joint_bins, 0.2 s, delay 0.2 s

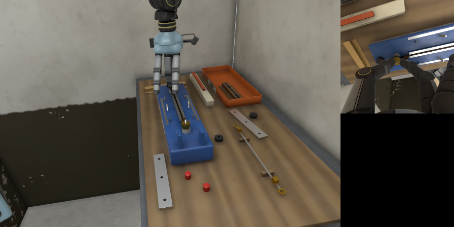R joints -27 41 -25 95 22 49 135, 752 113 121, 1 0 -100, -79 -61 -1, 11, tips 0 -18 176, 30 124 157, 0 17 178, -30 124 157. Torso joints 497. Camera 194 -493 455, 57 65 -50, 72 -69 -7

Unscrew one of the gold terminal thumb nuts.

140 125 145 128 113 124 67 20 128 128 128 128 128 128 128 128 128 128 128 128 128
